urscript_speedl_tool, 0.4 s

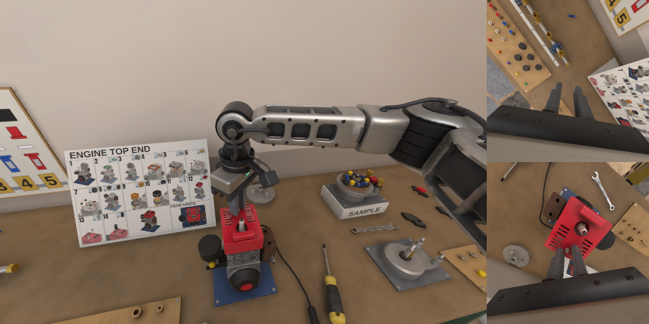R -14 328 304, 0 100 0, -56 0 -83, 15. L -565 227 202, -22 96 20, 60 -3 80, 24. Base. Camera 543, 0 55 83, 100 0 0

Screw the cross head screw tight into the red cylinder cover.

speedl(in_tool([0.001, 0.000, -0.001, 0.00, 0.00, 0.42]), a=5) # right
rq_move(246) # right
speedl(in_tool([0.000, 0.000, 0.000, 0.00, 0.00, 0.00]), a=5) # left
rq_move(200) # left
set_base([0.000, 0.000, 0.000])
